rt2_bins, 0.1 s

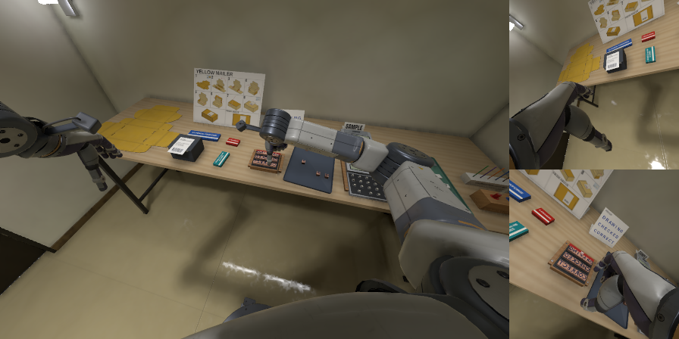R 586 -213 134, 1 0 -100, 87 -50 0, 42, tips 15 8 125, 15 86 125, 7 43 74, -10 40 66, -21 39 60. L 518 260 257, 0 0 -100, -100 0 0, 96, tips 15 12 123, 21 -106 124, 4 -106 125, -13 -107 122, -28 -104 102. Base. Camera 128 -21 573, 66 -18 -73, -26 -96 0

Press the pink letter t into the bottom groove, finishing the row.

0 120 121 133 128 128 128 144 128 128 128 128 128 128 128 128 128 128 128 128 128 128 128 128 128 128 128 128 128 0 128 128 128 128 128 128 128 128 128 128 128 128 128 128 128 128 128 128
